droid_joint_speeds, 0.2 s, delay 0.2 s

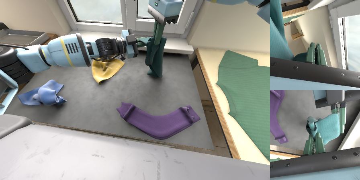R joints 143 7 -86 63 -78 102 -59, 590 -19 399, 1 0 -100, 89 47 1, 6. L joints 119 37 -93 92 -140 -9 -167, 664 8 353, 47 -88 -2, 77 40 50, 5. Torso joints 257. Base. Head 9 57. Camera 227 10 590, 53 8 -84, 15 -99 0

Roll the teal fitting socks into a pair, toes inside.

[0.00, 0.01, 0.00, 0.01, -0.01, -0.02, -0.01, 0.81, 0.00, 0.00, 0.00, 0.00, 0.00, 0.00, 0.00, 1.00, 0.000, 0.000, 0.000, 0.00, 0.00, 0.00]
